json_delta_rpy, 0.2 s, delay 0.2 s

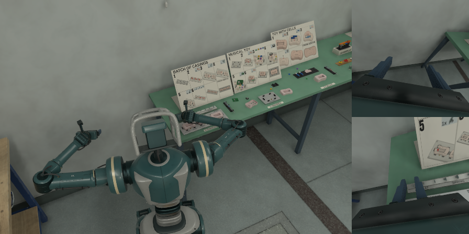R 589 -201 879, 79 18 -59, 22 -97 -1, 22. L 475 362 970, 82 -11 -56, -14 -99 0, 92. Base. Camera -866 30 2242, 72 -10 -68, -19 -98 -6

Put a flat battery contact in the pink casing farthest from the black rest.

{"right": {"position": {"x": 0.5, "y": -0.6, "z": -6.7}}}
